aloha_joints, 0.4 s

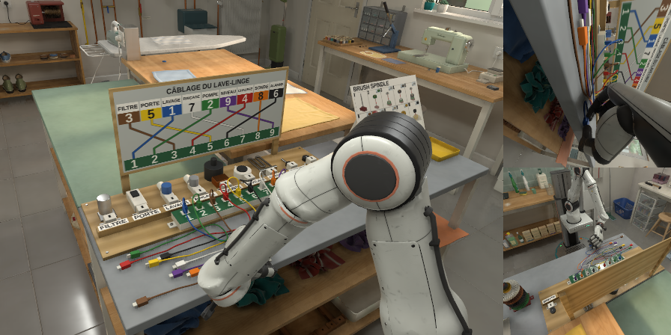R joints -25 18 135 -109 72 68, 516 -52 5, -5 -80 -60, 99 -13 9, 2, tips 23 50 154, 26 82 156, 9 64 89, -14 61 80, -31 59 72. Torso joints 401. Base. Camera -46 423 727, 70 -50 -51, -55 -84 6
[-0.436, 0.308, 2.354, -1.899, 1.264, 1.182, 0.01, 0.023, 0.050, 0.154, 0.026, 0.082, 0.156, 0.009, 0.064, 0.089, -0.014, 0.061, 0.080, -0.031, 0.059, 0.072, 0.401, 0.000, 0.000, 0.000]

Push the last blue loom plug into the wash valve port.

[-0.539, 0.621, 2.198, -2.058, 1.724, 0.923, 0.00, 0.026, 0.056, 0.152, 0.027, 0.077, 0.154, 0.009, 0.063, 0.089, -0.014, 0.061, 0.080, -0.030, 0.059, 0.073, 0.400, 0.000, 0.000, 0.000]
